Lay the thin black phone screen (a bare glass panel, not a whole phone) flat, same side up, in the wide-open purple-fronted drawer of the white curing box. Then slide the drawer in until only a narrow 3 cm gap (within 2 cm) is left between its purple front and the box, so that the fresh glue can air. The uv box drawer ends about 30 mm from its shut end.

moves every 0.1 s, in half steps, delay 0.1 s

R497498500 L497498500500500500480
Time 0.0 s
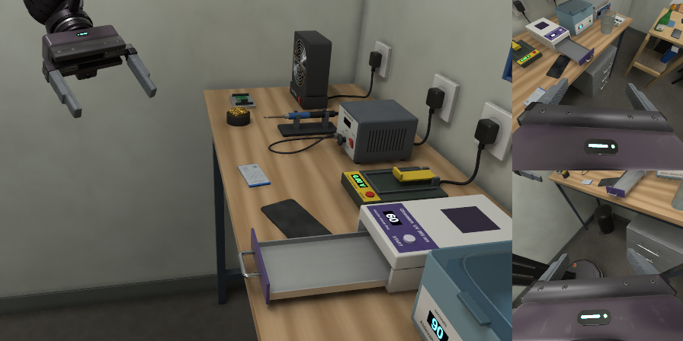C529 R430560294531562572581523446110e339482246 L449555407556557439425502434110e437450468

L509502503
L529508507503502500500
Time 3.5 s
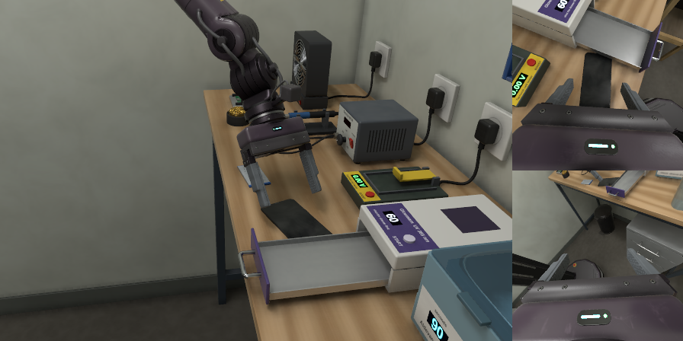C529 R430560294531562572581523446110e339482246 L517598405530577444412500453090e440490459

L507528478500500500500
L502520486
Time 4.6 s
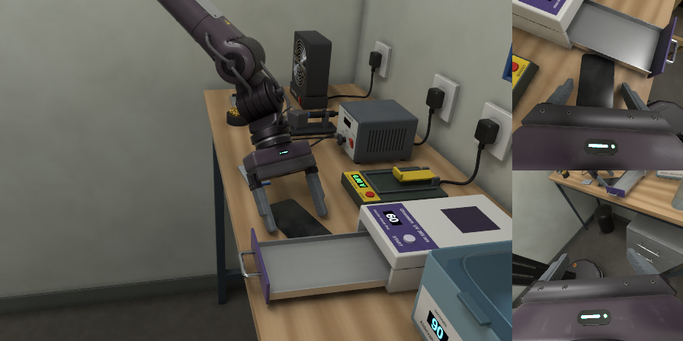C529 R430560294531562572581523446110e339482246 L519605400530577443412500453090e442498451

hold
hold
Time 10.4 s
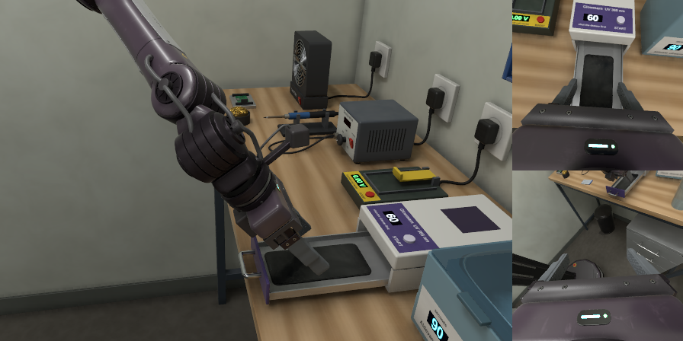C529 R430560294531562572581523446110e339482246 L520595373563577510516500401076e439513434

L432466489500500503500
L424480489
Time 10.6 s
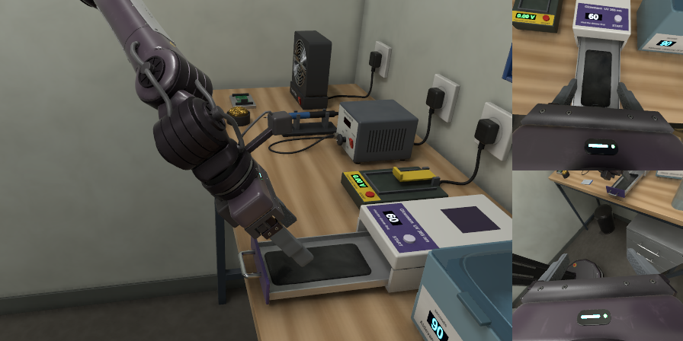C529 R430560294531562572581523446110e339482246 L513591372562578510516499401076e438513438

L427494490
L438512492500498503500
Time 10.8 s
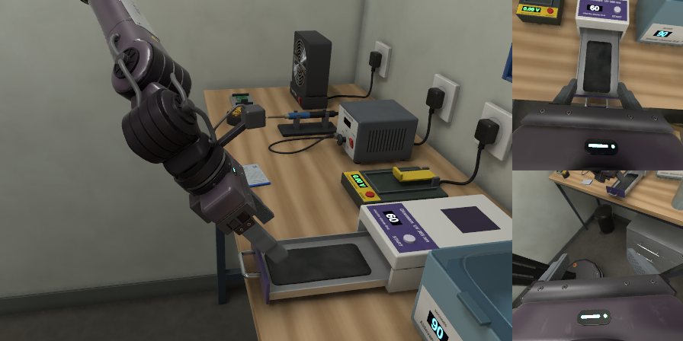C529 R430560294531562572581523446110e339482246 L505589370562578510516500401076e436512441

L451524493
L469534495
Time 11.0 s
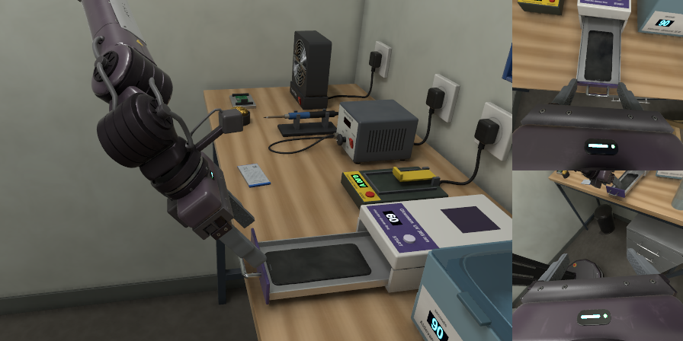C529 R430560294531562572581523446110e339482246 L499591369561579510517500401076e435512442

L486538498
L497534500
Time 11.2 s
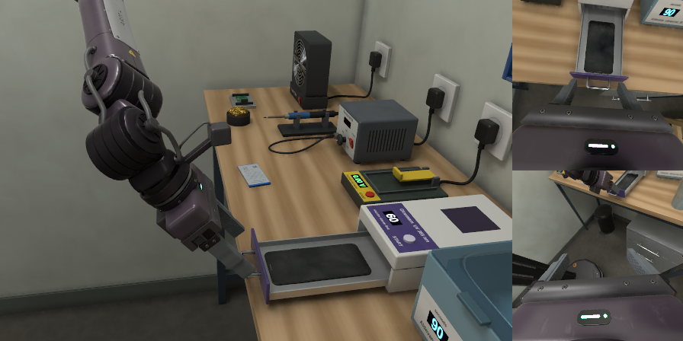C529 R430560294531562572581523446110e339482246 L496595369561579510517500401076e435513441

L504524502
L501512502
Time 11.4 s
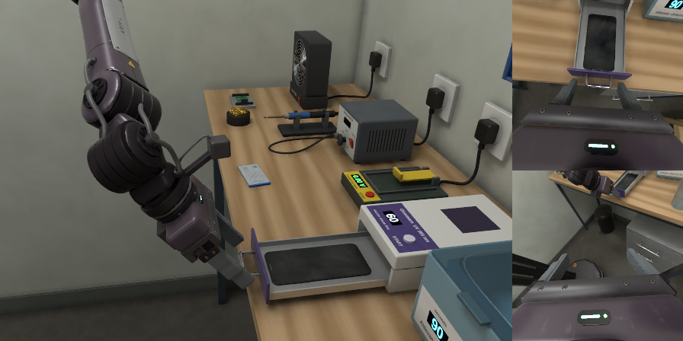C529 R430560294531562572581523446110e339482246 L496599369561579510517500401076e436514440

hold
hold
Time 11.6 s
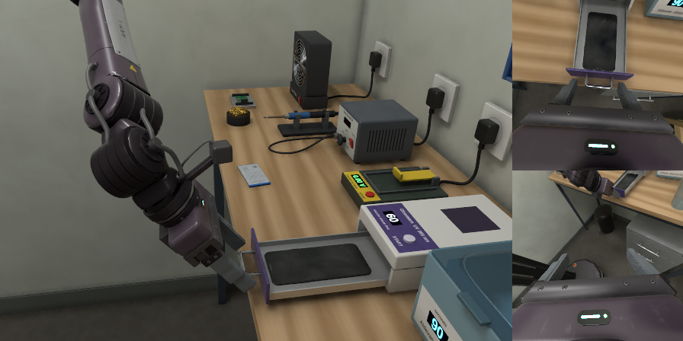C529 R430560294531562572581523446110e339482246 L497600369561579510517500401076e436514439

L498498501
L501498502
L508498501
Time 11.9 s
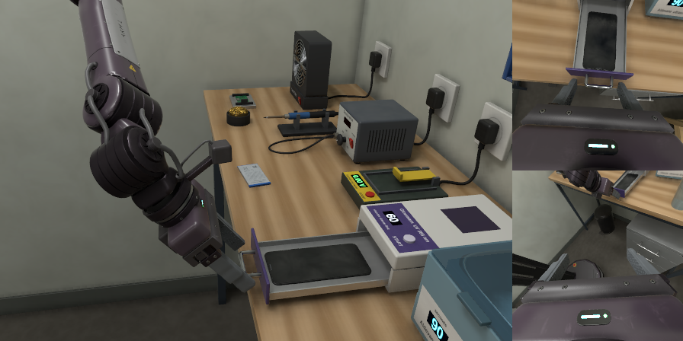C529 R430560294531562572581523446110e339482246 L497600369561579510517500401076e436514439

L517498503
L528498505
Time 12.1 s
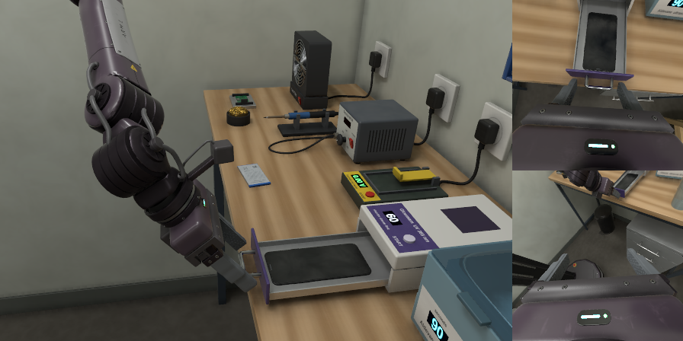C529 R430560294531562572581523446110e339482246 L498600369561579510517500401076e436514439

L537498508
L551498511500500497500
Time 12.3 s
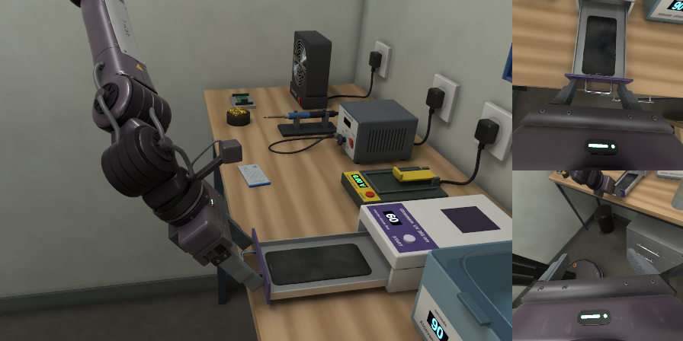C529 R430560294531562572581523446110e339482246 L500600369561579510516500401076e436514438

L564498511501500494500
L572498513
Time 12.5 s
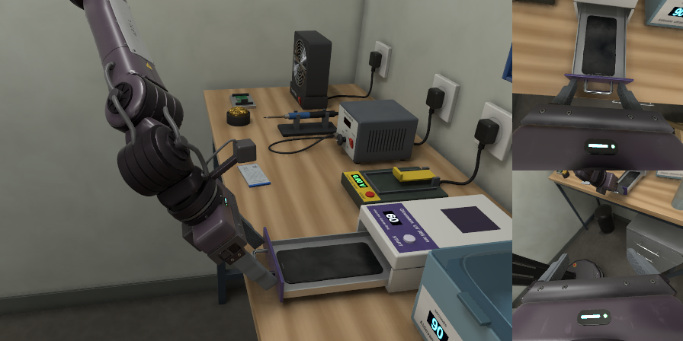C529 R430560294531562572581523446110e339482246 L506600370561579510516500401076e437514437

L575498513500500497500
L570496512499500496500
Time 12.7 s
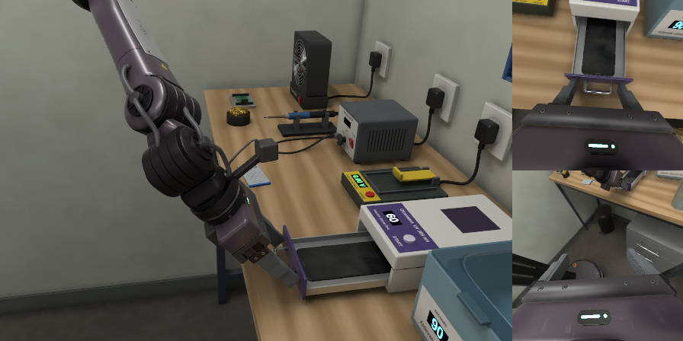C529 R430560294531562572581523446110e339482246 L514600371562578510516500401076e439514434

L560496512499500496500
L548498510
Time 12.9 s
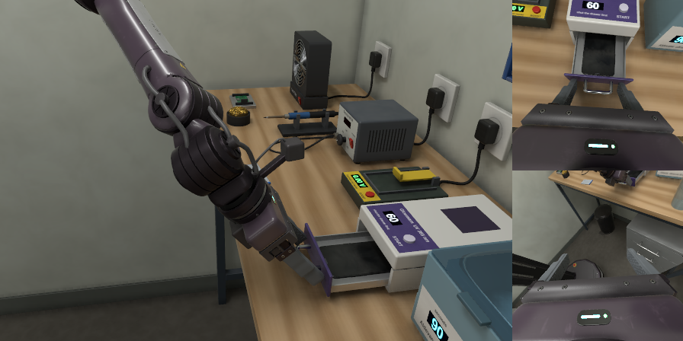C529 R430560294531562572581523446110e339482246 L522600373563577510516500401076e441513432

L539498507500500497500
L529496507
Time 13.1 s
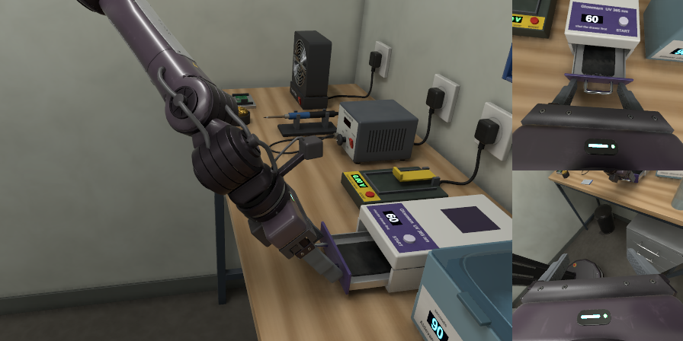C529 R430560294531562572581523446110e339482246 L527600374564576510516500401076e442513429

L521496505
L509498503
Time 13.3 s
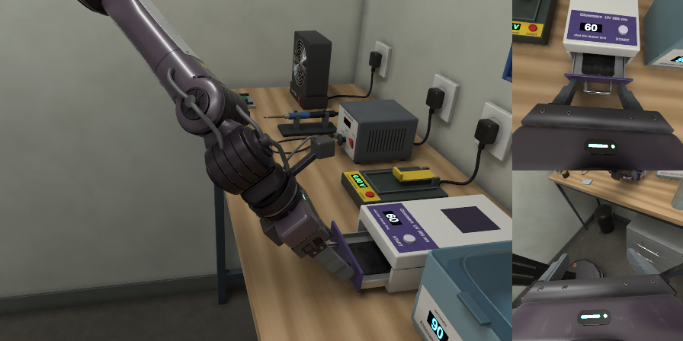C529 R430560294531562572581523446110e339482246 L531600374564576511516500401076e443513427

hold
hold
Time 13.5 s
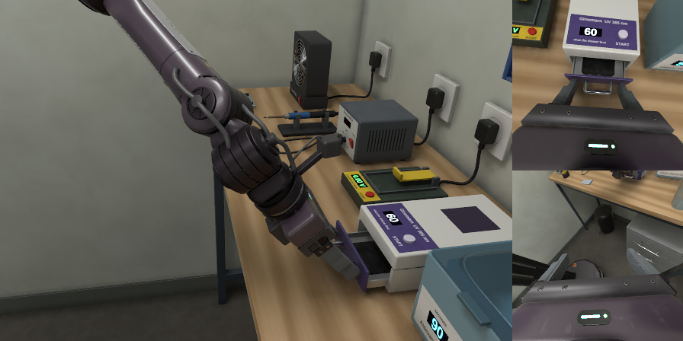C529 R430560294531562572581523446110e339482246 L532600375564576511516500401076e444513427

L484494499
L471488496500502500534
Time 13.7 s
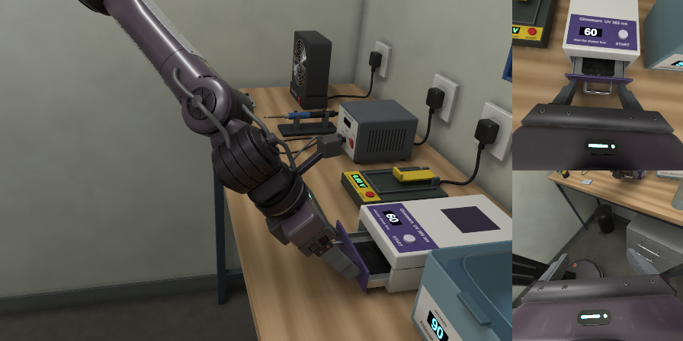C529 R430560294531562572581523446110e339482246 L532600375564576511516500401076e443513427

L457478494e487504524
L448466495
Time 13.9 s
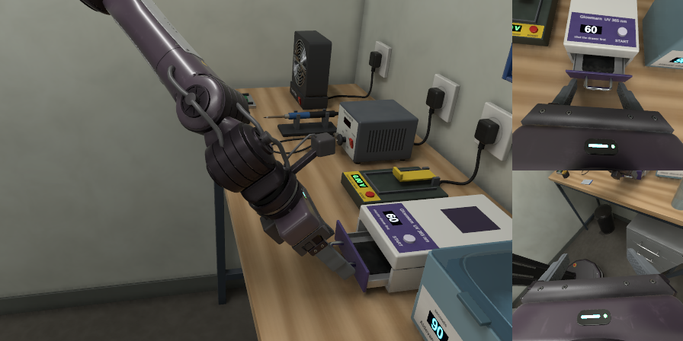C529 R430560294531562572581523446110e339482246 L529599374564576510516500401076e443512429

L441454492
L441446492
